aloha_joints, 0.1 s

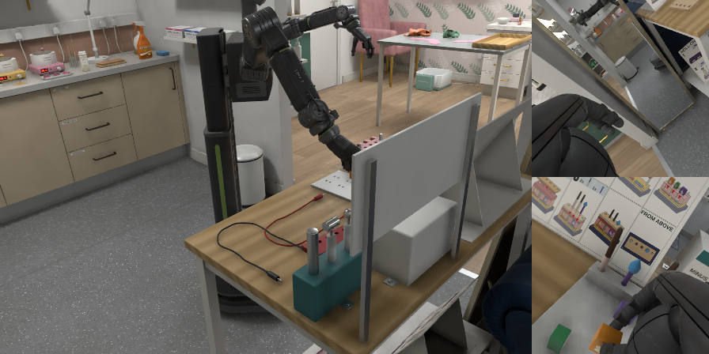R joints -10 128 -54 97 71 12 88, 364 -632 937, 19 19 -96, 73 -68 1, 5, tips 12 25 105, 15 49 106, 5 37 58, -8 34 52, -18 33 47. L joints 100 66 -83 103 101 -68 -6, 522 248 1090, 0 0 -100, -72 70 0, 77, tips 13 5 105, 20 -84 106, 5 -84 106, -8 -34 55, -18 -33 50. Torso joints 699. Base. Camera 180 -1822 1495, -5 90 -43, 100 3 -6
[1.741, 1.144, -1.444, 1.793, 1.766, -1.183, -0.103, 0.95, 0.013, 0.005, 0.105, 0.020, -0.084, 0.106, 0.005, -0.084, 0.106, -0.008, -0.034, 0.055, -0.018, -0.033, 0.050, -0.180, 2.235, -0.951, 1.699, 1.239, 0.206, 1.534, 0.06, 0.012, 0.025, 0.105, 0.015, 0.049, 0.106, 0.005, 0.037, 0.058, -0.008, 0.034, 0.052, -0.018, 0.033, 0.047, 0.699, 0.000, 0.000, 0.000]

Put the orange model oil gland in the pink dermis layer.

[1.741, 1.144, -1.444, 1.794, 1.766, -1.183, -0.102, 0.95, 0.013, 0.006, 0.105, 0.020, -0.084, 0.106, 0.005, -0.084, 0.106, -0.008, -0.034, 0.055, -0.018, -0.033, 0.049, -0.052, 2.345, -0.879, 1.891, 1.295, 0.031, 1.523, 0.00, 0.014, 0.039, 0.101, 0.016, 0.036, 0.101, 0.005, 0.037, 0.055, -0.008, 0.034, 0.050, -0.018, 0.033, 0.045, 0.699, 0.000, 0.000, 0.000]
